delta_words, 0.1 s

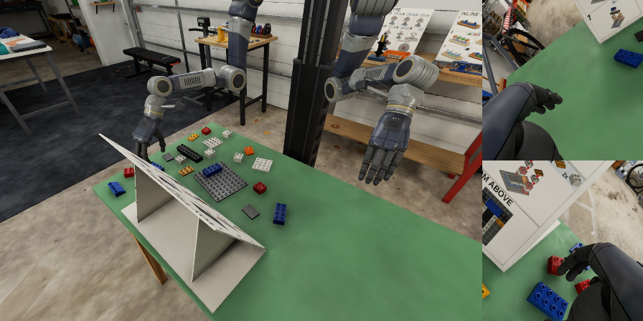R -318 492 639, 1 100 0, -48 1 -88, 59, tips 15 10 124, 24 84 125, 6 83 125, -10 40 66, -21 39 59. L 332 398 461, 0 100 0, 56 0 83, 96, tips 15 12 123, 21 -106 124, 4 -106 125, -13 -107 122, -28 -104 102. Base. Camera 563, -1 63 77, 100 2 0

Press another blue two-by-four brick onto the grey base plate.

R left 14 down 20 near 2 cw 5 open 1t500500500i500500500m500500500r500500500l500500500 L right 0
